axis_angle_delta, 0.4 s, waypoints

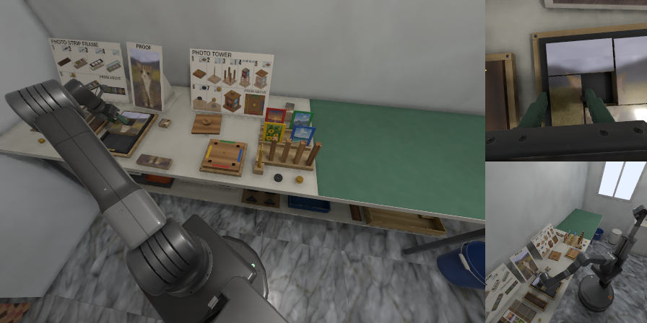R 816 -191 37, 17 -28 -94, -86 -52 0, 57. Camera -119 -57 647, 38 -45 -81, -77 -64 0

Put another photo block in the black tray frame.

position: -4.7 0.0 4.7; rotation: 0.03 0.08 1.00 10.5; gripper: 7.1
